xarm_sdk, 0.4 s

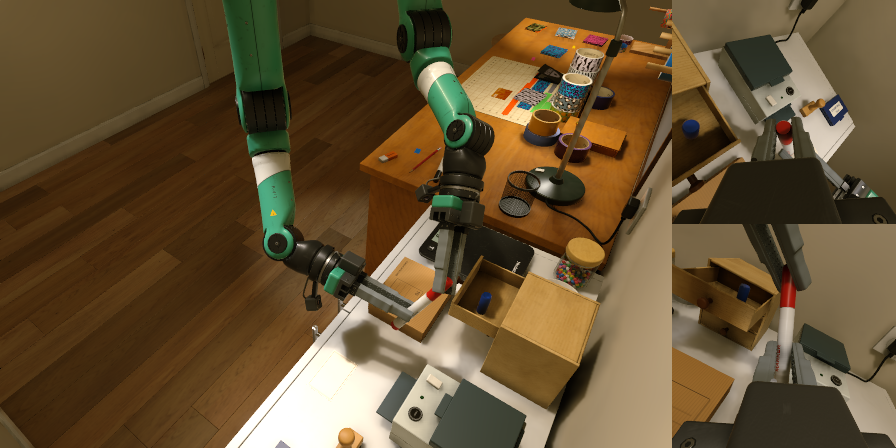R 361 -259 139, 96 18 -19, 24 -91 34, 15. L 402 -226 202, 31 -69 -66, -42 -72 55, 16. Base. Camera 539 -670 752, -45 56 -69, 78 62 0
right.set_servo_cartesian([361.5, -259.2, 138.8, 119.8, -67.1, 72.9])
right.set_gripper_position(164)
left.set_servo_cartesian([402.2, -225.9, 201.7, 139.9, -30.9, -6.7])
left.set_gripper_position(170)
base.move(0.0, 0.0, 0.0)

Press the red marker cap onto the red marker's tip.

right.set_servo_cartesian([365.2, -255.2, 146.9, 119.4, -67.2, 73.4])
right.set_gripper_position(0)
left.set_servo_cartesian([397.9, -229.4, 192.8, 140.0, -30.8, -6.8])
left.set_gripper_position(0)
